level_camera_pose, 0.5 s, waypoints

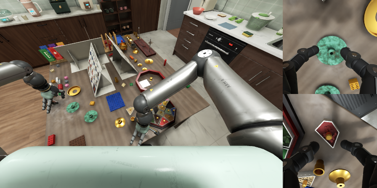R 12 643 153, -1 100 -2, -49 -2 -87, 36, tips 0 -28 145, 23 98 133, 0 26 146, -23 103 129. L -609 607 359, -16 99 5, 41 2 91, 36, tips 0 28 145, 23 -98 133, 0 -26 147, -23 -103 129. Base. Head 0 56. Camera 720, 0 83 56, 100 0 0
R503661288499600498451498413036t500500500i500500500m500500500r500500500 L348652340484599505541502591036t500500500i500500500m500500500r500500500 B500500500 E500500

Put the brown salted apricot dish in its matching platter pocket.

Ri500503497 L316655346484598511564502577037i500497497 E501499
